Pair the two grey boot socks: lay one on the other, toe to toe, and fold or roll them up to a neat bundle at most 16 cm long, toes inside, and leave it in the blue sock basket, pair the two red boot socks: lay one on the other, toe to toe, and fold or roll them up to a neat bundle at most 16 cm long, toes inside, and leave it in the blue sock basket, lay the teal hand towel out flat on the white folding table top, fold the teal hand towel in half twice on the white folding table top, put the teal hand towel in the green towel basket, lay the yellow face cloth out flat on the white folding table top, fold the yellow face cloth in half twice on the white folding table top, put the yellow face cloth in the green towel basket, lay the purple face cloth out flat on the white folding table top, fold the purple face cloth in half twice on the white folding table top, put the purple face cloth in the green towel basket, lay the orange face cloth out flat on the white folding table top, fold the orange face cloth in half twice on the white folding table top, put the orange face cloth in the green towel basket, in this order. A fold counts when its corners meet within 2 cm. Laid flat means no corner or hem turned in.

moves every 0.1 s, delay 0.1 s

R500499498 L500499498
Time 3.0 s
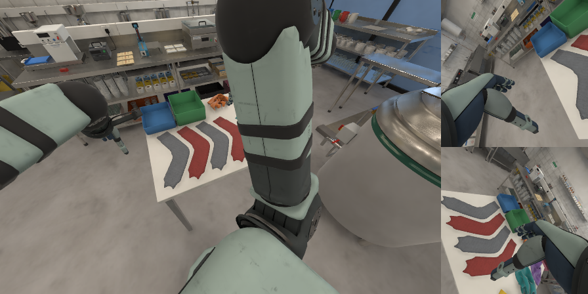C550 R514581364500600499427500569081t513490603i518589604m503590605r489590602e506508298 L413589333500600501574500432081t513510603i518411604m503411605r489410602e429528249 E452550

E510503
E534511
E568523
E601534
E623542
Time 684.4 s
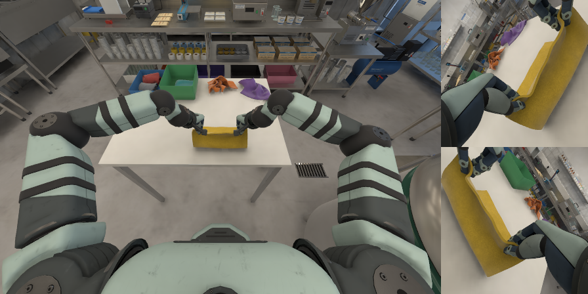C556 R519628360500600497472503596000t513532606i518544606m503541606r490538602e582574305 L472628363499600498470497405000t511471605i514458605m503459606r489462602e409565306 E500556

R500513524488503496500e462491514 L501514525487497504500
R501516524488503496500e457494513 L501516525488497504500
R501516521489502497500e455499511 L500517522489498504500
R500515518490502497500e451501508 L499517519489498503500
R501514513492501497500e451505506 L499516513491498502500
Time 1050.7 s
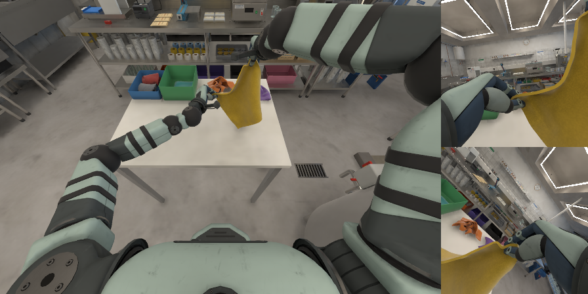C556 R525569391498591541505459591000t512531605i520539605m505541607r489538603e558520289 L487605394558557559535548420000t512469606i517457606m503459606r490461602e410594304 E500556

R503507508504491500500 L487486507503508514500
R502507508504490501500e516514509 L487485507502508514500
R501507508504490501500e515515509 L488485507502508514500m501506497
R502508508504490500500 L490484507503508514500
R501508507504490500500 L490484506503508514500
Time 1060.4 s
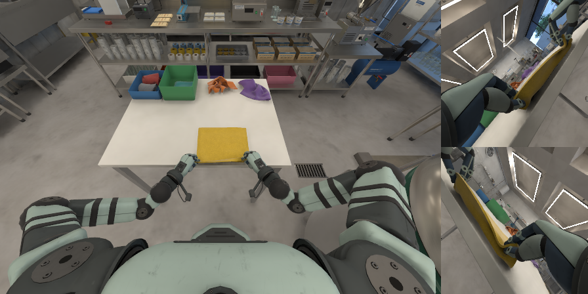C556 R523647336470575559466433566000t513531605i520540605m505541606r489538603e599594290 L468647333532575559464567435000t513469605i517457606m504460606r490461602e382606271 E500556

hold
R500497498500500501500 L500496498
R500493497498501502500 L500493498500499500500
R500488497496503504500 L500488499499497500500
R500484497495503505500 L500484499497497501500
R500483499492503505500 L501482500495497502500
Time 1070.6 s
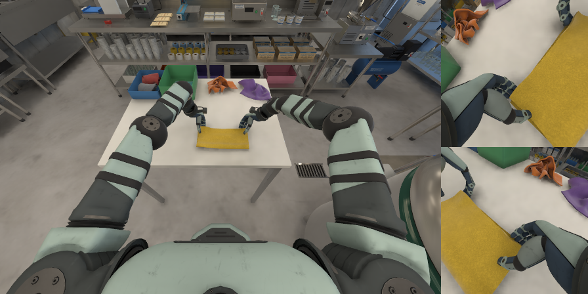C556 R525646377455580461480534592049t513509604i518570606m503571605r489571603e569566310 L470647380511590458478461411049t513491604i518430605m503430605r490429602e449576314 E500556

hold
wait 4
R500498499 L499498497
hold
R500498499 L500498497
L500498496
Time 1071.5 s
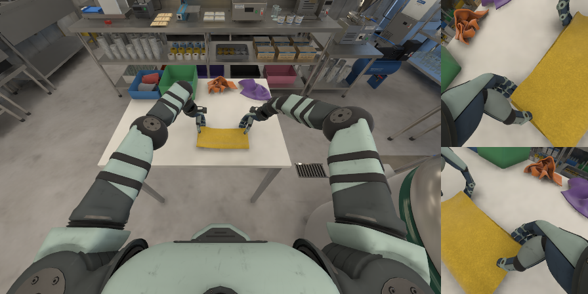C556 R526646377455580461480534592052t513507604i518572606m503571605r489572603e569566310 L470647380511590458478461411052t513493604i518429605m503429605r490429602e449576314 E500556

R499498499
R499497499 L499498497
L499498497
hold
R500499498 L499498496
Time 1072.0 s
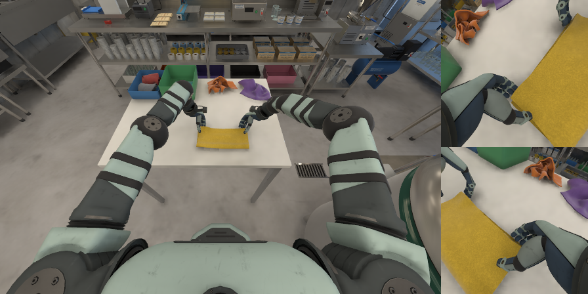C556 R525645377455580461480534592052t513507604i518572606m503571605r489572603e568566310 L470646381511590458478461411052t513493604i518429605m503429605r490429602e449576314 E500556

hold
hold
hold
R500498500 L499499498
R500498502 L499499500
R499498503 L500499501
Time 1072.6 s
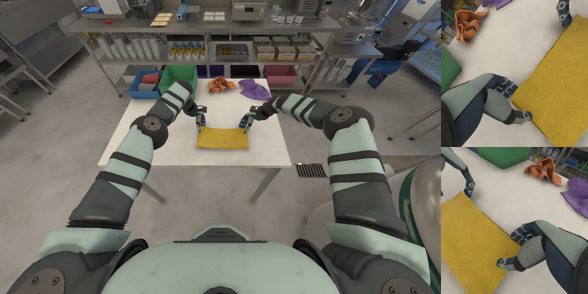C556 R526645377455580461480534592052t513507604i518572606m503571605r489572603e568566310 L470646381511590458478461411052t513493604i518429605m503429605r490429602e449576314 E500556

R499498503 L500499500501500500500
R499495501502498497500 L499498498503500500500e493497501
R499491500505496494500 L499494497505501500500e482491502
R498489500507496493500 L499491495506503501500
R498490499507496493500 L499490495507503501500
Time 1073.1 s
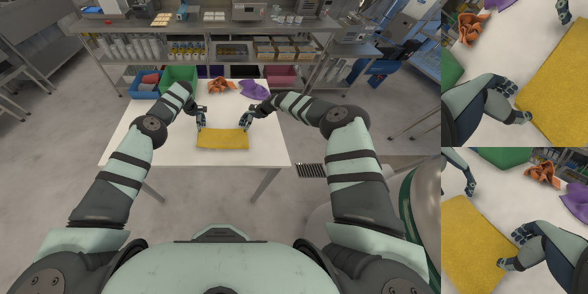C556 R525644379460583462479532592052t513507604i518572606m503571605r489572603e566564310 L470645382511592461478464409052t513493604i518429605m503429605r490429602e447575314 E500556

R499491499507495493500 L499490496507502501500
R499491499507495493500 L500490496506503501500
R500490498508495494500 L502490495507505501500
R501490496509494495500 L502490494508508500500
R501490495511493495500 L501490494508509500500
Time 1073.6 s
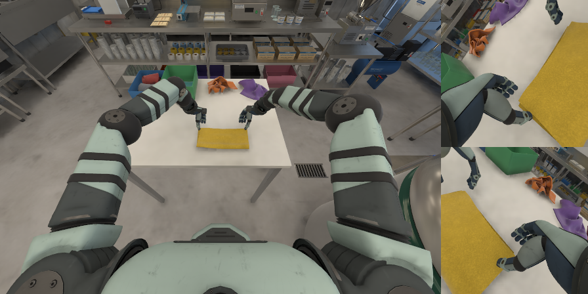C556 R525639380474592471474522594052t513507604i518572606m503571605r489572603e565557309 L470641382506596472473475407052t513493604i518429605m503429605r490429602e432570313 E500556

R500489495511493495500 L502490494508509500500
R501489495511494495500 L502490494509509500500
R501491495510494496500 L501491494508509500500
R500494496506496497500 L501494496505506500500
R501497498502498499500
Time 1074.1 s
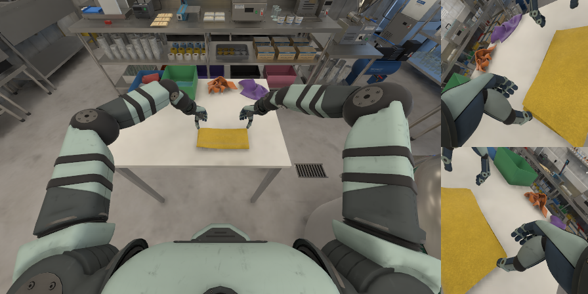C556 R526634378485598487464507593052t513507604i518572606m503571605r489572603e568549306 L471636380503599487458489410052t513493604i518429605m503429605r490429602e420568311 E500556

hold
R501500500
hold
hold
L499499499
L500499500
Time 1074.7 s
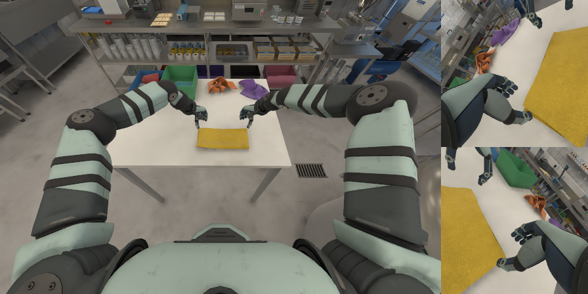C556 R526634378486598488463506593052t513507604i518572606m503571605r489572603e569548305 L471635380502599488456490411052t513493604i518429605m503429605r490429602e420568311 E500556

hold
hold
hold
R500499497502500499500t500498500i500502500m500502500r500502500 L501499498501502500500t500503500i500497500m500497500r500497500
R501498494503500499500 L503498498501504500500t500506500i500493500m500493500r500493500
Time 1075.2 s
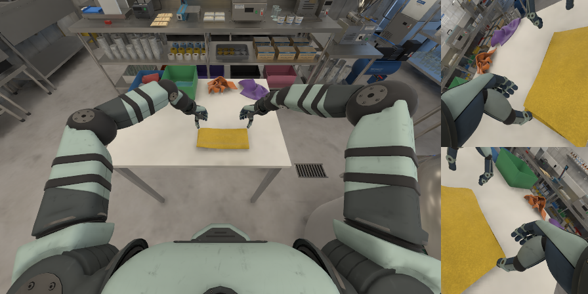C556 R526634378486598488463506593052t513507604i518572606m503571605r489572603e568548305 L471635380502599488456490411052t513493604i518429605m503429605r490429602e420568311 E500556

R503497490505500499500t500498500 L507496497502508500500t500509500i500491500m500490500r500490500
R504496487506500498500e511495494 L511495497503512500500t500509500i500491500m500491500r500491500e504503501
R504495484508500497500 L513496496504515500500
R504495481509500497500 L514497495505517500500
R504496480510499497500 L515498494505518500500
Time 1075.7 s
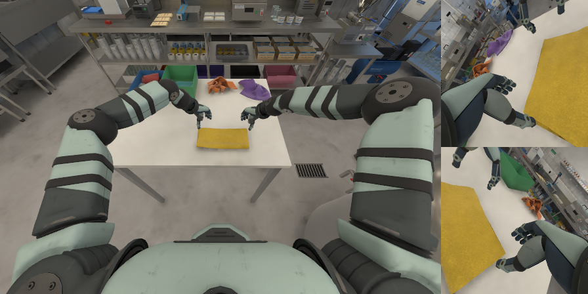C556 R528633374489599498463498593055t513505605i518573606m503573605r489574603e573544302 L475634380501600492442494419074t513503604i518417605m503418605r490417603e420568311 E500556

R505497481509499497500 L515498494505518500500
R505498481509499498500 L514499494504518499500
R505499482508499500500 L514500493503518499500
R505500482507499501500 L515502492501518500500
R505500482506498502500 L516503490501518500500
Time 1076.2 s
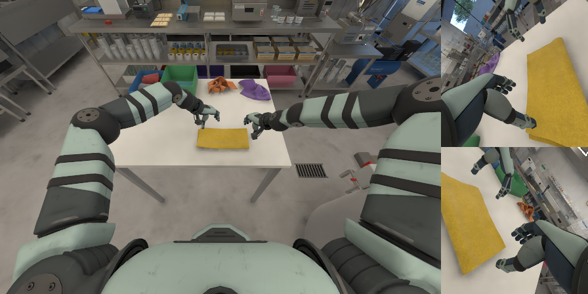C556 R530631365493599514461484591055t513505605i518573606m503573605r489574603e580540297 L483634377500600500418500442075t513504604i518417605m503417605r490417603e423567312 E500556

R504501482506498503500 L516504489500518499500
R504501482506498503500 L515506489500519500500
R504501482506498503500 L515507489500518500500
R504501482506498503500 L514509490500518500500
R503502481506498503500 L511511491500518500500
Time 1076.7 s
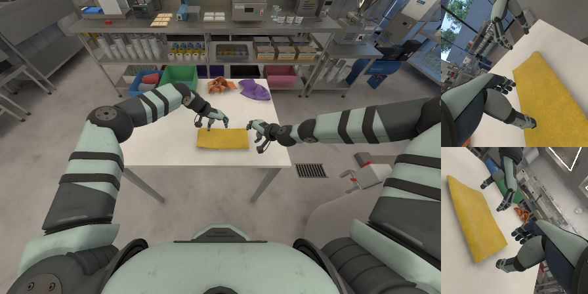C556 R532632356488596525459472587055t513505605i518573606m503573605r489574603e589542292 L492637373500600500404500473075t513504604i518417605m503417605r490417603e430568313 E500556

R503502480507498503500 L509510493500518500500
R502503478508498504500 L505511494500514500500
R501504476508498505500 L502511496500510500500
R498505474510497506500 L501512497500505500500
R496506473511498506500 L500513498500502499500
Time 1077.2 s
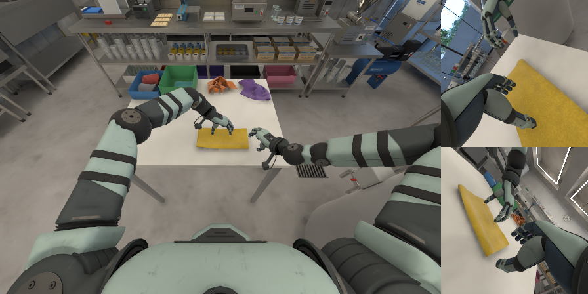C556 R533633346481591537458459581055t513505605i518573606m503573605r489574603e600551286 L496643370499600500400499500075t513504604i518417605m503417605r490417603e440571314 E500556

R495507473511498506500 L500514498
R495506477509499505500 L499513498500500500500
R496505482507499503500 L499509499
R497502488504499502500 L499505499
L499502498
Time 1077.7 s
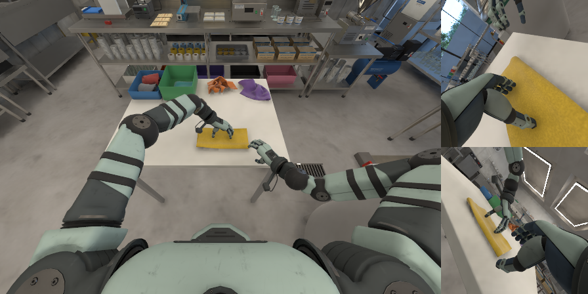C556 R531636334472582550461443572056t513505605i518573606m503573605r489574603e607571283 L496649370500600500400500502075t513504604i518417605m503417605r490417603e443575314 E500556

R498500498501500500500
hold
L499500499500501500500
hold
L499500498m501500500
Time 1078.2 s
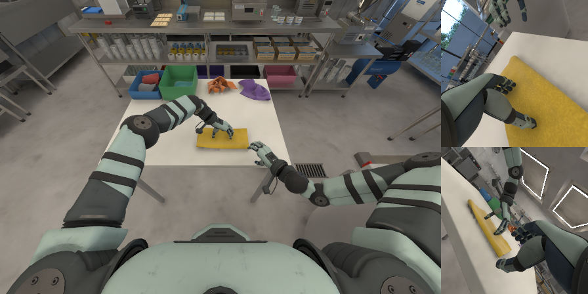C556 R531636333472581552461441571056t513505605i518573606m503573605r489574603e607573283 L496650370500600500400500503075t513504604i518417605m503417605r490417603e443576314 E500556

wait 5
R499500499 Li500501500
hold
Lm500499501
hold
hold
hold
L499501498i499500500
L498502498
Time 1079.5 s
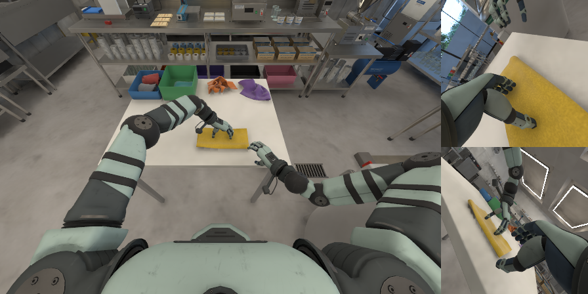C556 R531637333471581552461441571056t513505605i518573606m503573605r489574603e607573283 L496650370500600500400500503075t513504604i518417605m504417606r490417603e443576315 E500556

L498502498500498500500m500499499
L499502497500492500500i500501500e492505500
L499502495500486500500
L498501494500483500500
L498501494500482501500
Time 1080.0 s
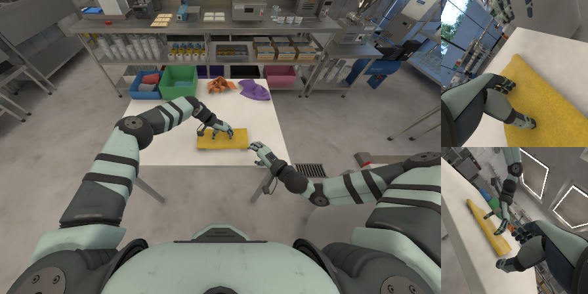C556 R531637333471581552461441571056t513505605i518573606m503573605r489574603e607574283 L496651369500600500401500490075t512504604i517417605m504416605r490417602e438577315 E500556

L499501495499481501500m499501500
L499501495499481500500
L499501495500482500500
L499501494500482500500m500501501
L499501494500481500500t502500500
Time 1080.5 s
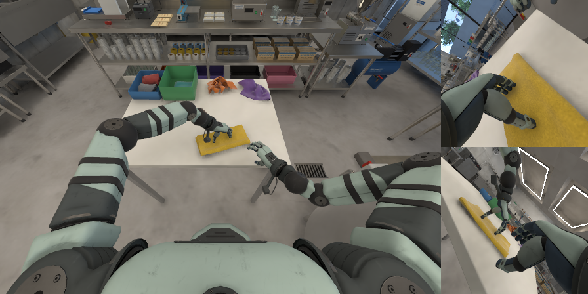C556 R531637333471581552461441571056t513505605i518573606m503573605r489574603e607574283 L496650367500600500409500459075t512504604i517417605m503416605r490417602e428578313 E500556

L499501494500481500500m500502501e492506498
L499501494500482500500i500499500e494506498
L499501494500482500500e497507499
L498501494500481500500
L499501494500481500500
